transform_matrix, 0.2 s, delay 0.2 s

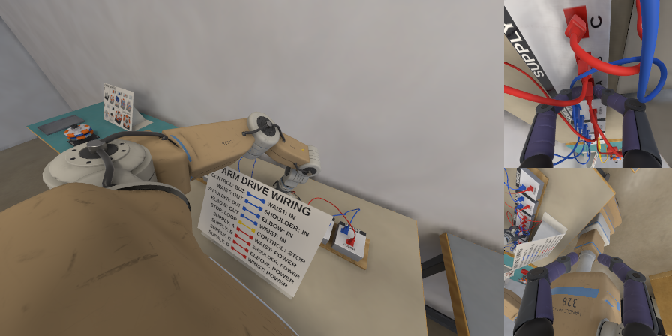R 315 -300 1280, -20 36 -91, -57 -80 -19, 28, tips 0 -23 146, 0 22 146. L 420 351 897, -11 33 -94, -97 -23 3, 11, tips 0 15 144, 0 -13 145. Base. Head 50 44. Camera 69 62 1526, 46 56 -69, 77 -64 0
right matrix: 0.798 -0.568 -0.202 0.315 -0.478 -0.800 0.361 -0.300 -0.367 -0.192 -0.910 1.280; gripper: 0.028; thumb: 0.000 -0.023 0.146; index: 0.000 0.022 0.146
left matrix: 0.205 -0.973 -0.105 0.420 -0.917 -0.229 0.326 0.351 -0.341 0.030 -0.939 0.897; gripper: 0.011; thumb: 0.000 0.015 0.144; index: 0.000 -0.013 0.145
base: 0.000 0.000 0.000
head: 0.874 0.759

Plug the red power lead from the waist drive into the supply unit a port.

right matrix: 0.798 -0.568 -0.202 0.315 -0.479 -0.801 0.360 -0.299 -0.367 -0.190 -0.911 1.280
left matrix: 0.203 -0.973 -0.107 0.422 -0.918 -0.227 0.324 0.343 -0.340 0.033 -0.940 0.920; gripper: 0.030; thumb: 0.000 0.021 0.146; index: 0.000 -0.025 0.147
head: 0.871 0.760
